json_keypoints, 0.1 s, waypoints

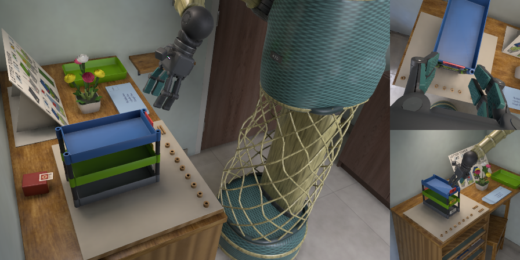R 734 76 304, 48 -3 -88, -8 -100 -1, 69. Base. Camera 1110 804 838, -46 -64 -62, -85 52 8
{"arm": {"points": [676.8, 79.8, 409.9, 737.2, 120.9, 304.9, 730.4, 32.1, 304.0]}, "base": [0.0, 0.0, 0.000]}

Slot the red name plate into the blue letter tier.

{"arm": {"points": [626.3, 85.3, 433.1, 689.6, 125.5, 329.4, 682.7, 36.7, 328.9]}, "base": [-0.1, 0.0, 0.000]}
